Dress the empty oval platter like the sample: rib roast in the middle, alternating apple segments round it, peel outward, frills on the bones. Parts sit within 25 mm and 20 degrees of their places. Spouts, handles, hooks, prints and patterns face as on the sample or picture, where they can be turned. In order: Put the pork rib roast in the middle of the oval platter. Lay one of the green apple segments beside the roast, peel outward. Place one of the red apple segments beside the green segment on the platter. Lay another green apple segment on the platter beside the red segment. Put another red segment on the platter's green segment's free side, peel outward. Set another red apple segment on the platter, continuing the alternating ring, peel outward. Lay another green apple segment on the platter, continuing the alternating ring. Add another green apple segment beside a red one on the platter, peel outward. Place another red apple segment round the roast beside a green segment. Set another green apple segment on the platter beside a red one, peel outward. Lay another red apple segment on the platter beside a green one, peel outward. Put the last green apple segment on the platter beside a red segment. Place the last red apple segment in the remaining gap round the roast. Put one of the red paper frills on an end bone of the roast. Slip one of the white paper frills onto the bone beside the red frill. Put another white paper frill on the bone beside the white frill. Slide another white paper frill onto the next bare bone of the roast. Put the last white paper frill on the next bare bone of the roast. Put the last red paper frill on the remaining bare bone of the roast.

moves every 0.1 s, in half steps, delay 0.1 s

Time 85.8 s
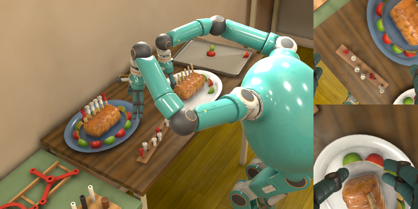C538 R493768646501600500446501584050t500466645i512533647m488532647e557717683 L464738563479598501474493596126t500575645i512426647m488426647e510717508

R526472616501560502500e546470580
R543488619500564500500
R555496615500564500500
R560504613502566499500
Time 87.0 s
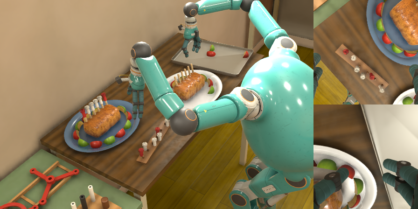C538 R533770717499600500577501564050t500466645i512533647m488533647e606713729 L464738564479598501474493596126t500575645i512426647m488426647e510717508

R577520600499566498500e583508524
R577522600499564498500e577508518
R575524594502562499500e574514515
R570528583502560499500e564516511
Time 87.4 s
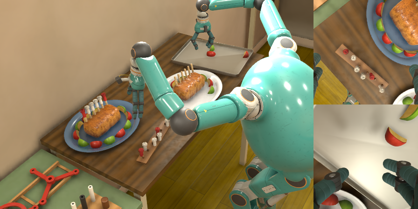C538 R550775738500600500598500520050t500466645i512533647m488533647e624715734 L464738564479598501474493596126t500575645i512426647m488426647e510717508

R557526568500554500500e550510505
R537524545500538500500e530508503
R520520523502522499500
R506512506502510499500
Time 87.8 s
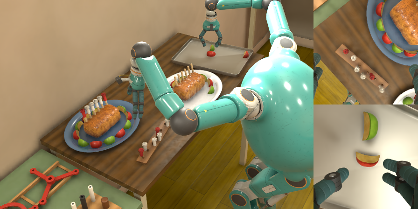C538 R559780749499600500600501491050t500466645i512533647m488533647e631717735 L464738564479598501474493596126t500575645i512426647m488426647e510717508

hold
hold
hold
R498506501
R499514503499498498500
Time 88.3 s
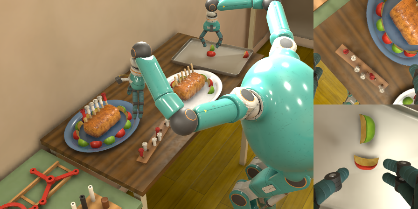C538 R559781749499600500599501489050t500466645i512533647m488533647e631718735 L464738564479598501474493596126t500575645i512426647m488426647e510717508

R499526503
R500534500
R500538500
R500538500
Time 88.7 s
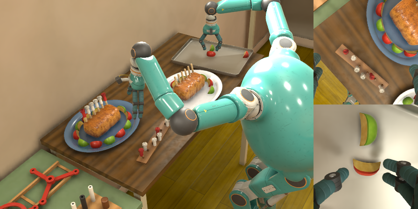C538 R559788749501600500599499490050t500466645i512533647m488533647e630720735 L464738564479598501474493596126t500575645i512426647m488426647e510717508

R500530500
R500520500t500504500i500496500m500496500
Rt500512500i500488500m500488500
R500504500i500488500m500488500
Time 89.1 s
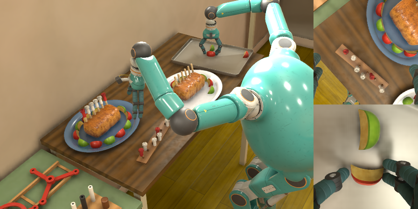C538 R559793749500600500599500490043t500470645i512530647m488530647e630721736 L464738564479598501474493596126t500575645i512426647m488426647e510717508

Rt500500499i500500499m500499500
Rt500502498i500502499m500497498
Rt500505498i500502499m500495498
hold
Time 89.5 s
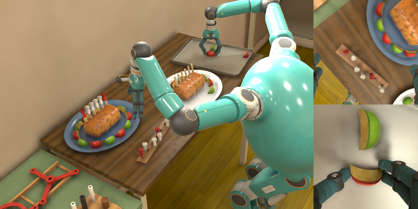C538 R559793749500600500599500490040t500471645i512526646m488530647e630721736 L464738564479598501474493596126t500575645i512426647m488426647e510717508

Rt500507499i500498500m500493499
R500496500
R500490500i500498500
R501470496i500498500m500492499
R500452487m500491498
R500444458500496500500
